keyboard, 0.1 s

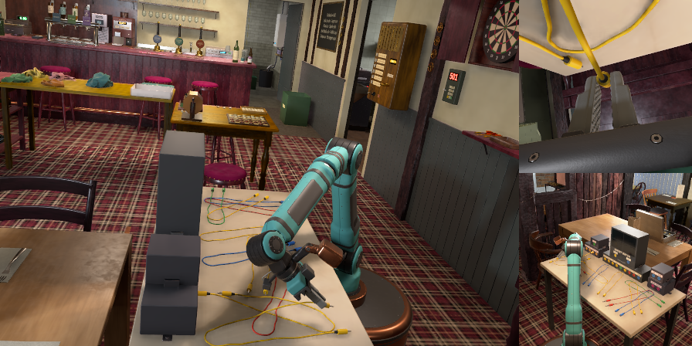R 255 704 1044, 77 64 -1, 1 0 100, 12. Camera 767, 4 32 95, 99 -12 0

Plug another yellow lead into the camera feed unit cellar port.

> a7 r1 s2 e4 x12
